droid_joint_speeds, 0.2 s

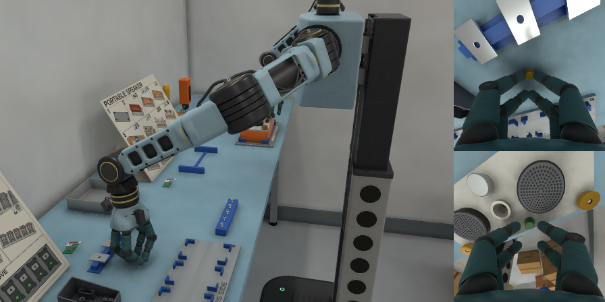R joints 29 110 -68 123 91 -55 129, 245 -443 90, -13 6 -99, -42 -91 0, 25, tips 18 -21 131, 19 21 132, -19 21 131, -19 -21 131. L joints 68 66 -99 71 -92 67 -108, 432 492 19, -13 6 -99, -42 -91 0, 10, tips 18 13 131, 19 -13 131, -19 -7 130, -19 5 130. Torso joints 756. Base. Camera 52 1185 597, 22 -90 -39, -97 -23 -1

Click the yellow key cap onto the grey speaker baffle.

[0.02, 0.03, 0.03, 0.01, 0.05, -0.04, -0.02, 0.77, 0.000, 0.000, 0.000, 0.000, 0.000, 0.000, 0.000, 0.000, 0.000, 0.000, 0.000, 0.000, 0.00, 0.00, 0.00, 0.00, 0.00, 0.00, 0.00, 1.00, 0.000, 0.000, 0.000, 0.000, 0.000, 0.000, 0.000, 0.000, 0.000, 0.000, 0.000, 0.000, 0.000, 0.000, 0.000, 0.00]
